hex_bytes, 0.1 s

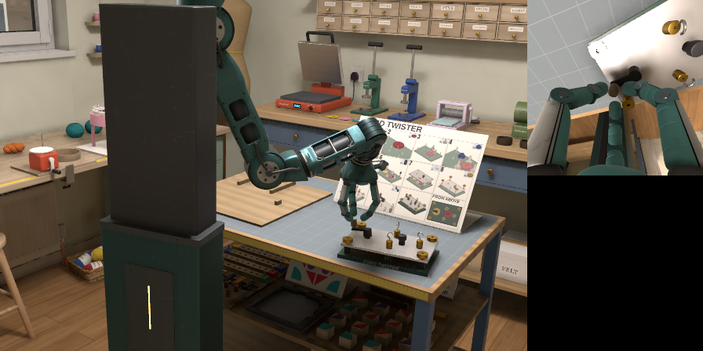R 254 553 1479, 0 100 0, 12 0 -99, 24, tips 0 -20 152, 18 10 152, -18 10 153. Base. Camera 651, 1 29 96, 100 -2 0

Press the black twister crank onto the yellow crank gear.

7FE8017E8800800800D63800800800800800800800800800800800800
